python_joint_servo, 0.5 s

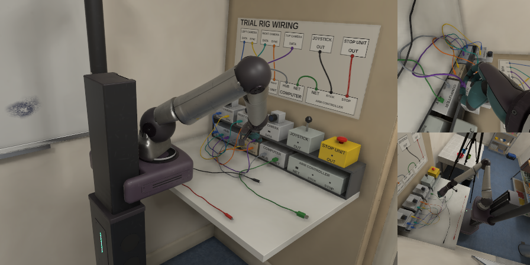R joints 63 57 60 113 -149 -10 18, 568 0 160, 69 -3 -72, 4 100 0, 5, tips 18 33 107, 18 60 109, 7 45 63, -10 43 55, -22 42 51. Torso joints 723. Base. Camera -447 -806 683, 60 71 -36, 77 -64 4
arm.servo_j([1.092, 0.989, 1.048, 1.975, -2.592, -0.170, 0.323])
arm.gripper.move(0.005)
arm.move_thumb(0.018, 0.033, 0.107)
arm.move_index(0.018, 0.060, 0.109)
arm.move_middle(0.007, 0.045, 0.063)
arm.move_ring(-0.010, 0.043, 0.055)
arm.move_little(-0.022, 0.042, 0.051)
torso.move(0.723)
base.move(0.000, 0.000, 0.000)

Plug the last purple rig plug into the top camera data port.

arm.servo_j([0.751, 0.970, 0.828, 1.673, -2.406, -0.307, 0.289])
arm.gripper.move(0.000)
arm.move_thumb(0.019, 0.050, 0.097)
arm.move_index(0.022, 0.043, 0.097)
arm.move_middle(0.007, 0.046, 0.062)
arm.move_ring(-0.010, 0.043, 0.056)
